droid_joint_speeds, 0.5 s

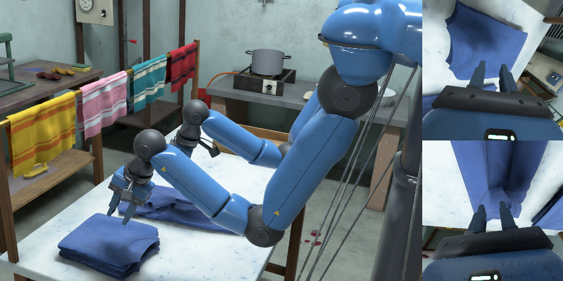R joints -25 18 105 -8 -110 9, 533 -35 101, 26 -2 -96, -21 98 -8, 32. L joints 2 15 110 1 -103 -90, 576 232 115, 38 -1 -92, 92 3 38, 33. Torso joints 641. Base. Camera 72 1131 759, 27 -88 -39, -95 -31 5

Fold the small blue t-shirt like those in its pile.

[0.14, 0.08, -0.13, 0.06, 0.08, -0.69, 0.66, -0.24, 0.17, -0.27, -0.14, -0.04, 0.21, 0.65, 0.000, 0.000, 0.000, 0.000]
